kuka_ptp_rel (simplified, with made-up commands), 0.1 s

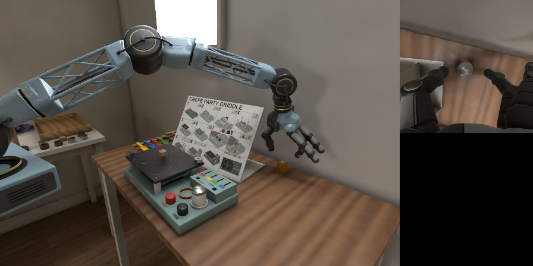R joints 23 63 -39 56 48 62 34, 806 -577 99, 24 -4 -97, -9 -100 2, 81, tips 0 -53 175, 30 124 157, 0 51 178, -30 124 157. Torso joints 469. Base. Camera -57 -807 484, 75 56 -34, 59 -81 -3

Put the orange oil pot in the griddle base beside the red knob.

PTP_REL {A1 -0.05, A2 0.09, A3 0.08, A4 0.14, A5 0.04, A6 -0.22, A7 -0.06}
GRIP(80.7)
SET_thumb({thumb_x 0.0, thumb_y 2.2, thumb_z 0.0})
SET_middle({middle_x 0.0, middle_y -2.2, middle_z 0.0})
